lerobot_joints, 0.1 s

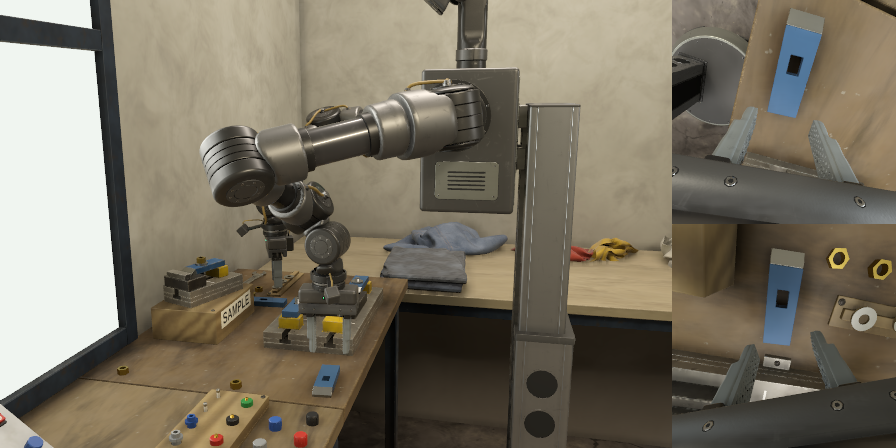R joints 84 10 -112 81 -67 -2 137, 534 -109 69, 0 -1 -100, 41 -91 0, 54. L joints 81 36 -126 136 -64 -34 -79, 295 259 58, 0 0 -100, 99 11 0, 54. Torso joints 863. Base. Camera -5 1362 542, 24 -95 -21, -97 -25 -1
{"right_j1.pos": 84.2, "right_j2.pos": 10.4, "right_j3.pos": -112.0, "right_j4.pos": 81.3, "right_j5.pos": -66.9, "right_j6.pos": -2.1, "right_j7.pos": 137.0, "right_grip.pos": 49, "left_j1.pos": 81.4, "left_j2.pos": 36.2, "left_j3.pos": -126.0, "left_j4.pos": 136.4, "left_j5.pos": -63.9, "left_j6.pos": -33.9, "left_j7.pos": -79.3, "left_grip.pos": 49, "t1.pos": 863.2, "forward.pos": 0.0, "left.pos": 0.0, "turn_left.pos": 0.0}

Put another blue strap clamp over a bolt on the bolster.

{"right_j1.pos": 80.9, "right_j2.pos": 6.9, "right_j3.pos": -111.3, "right_j4.pos": 69.3, "right_j5.pos": -66.1, "right_j6.pos": -0.9, "right_j7.pos": 145.2, "right_grip.pos": 49, "left_j1.pos": 79.2, "left_j2.pos": 44.0, "left_j3.pos": -126.3, "left_j4.pos": 134.8, "left_j5.pos": -61.0, "left_j6.pos": -35.5, "left_j7.pos": -87.9, "left_grip.pos": 49, "t1.pos": 863.6, "forward.pos": 0.0, "left.pos": 0.0, "turn_left.pos": 0.0}
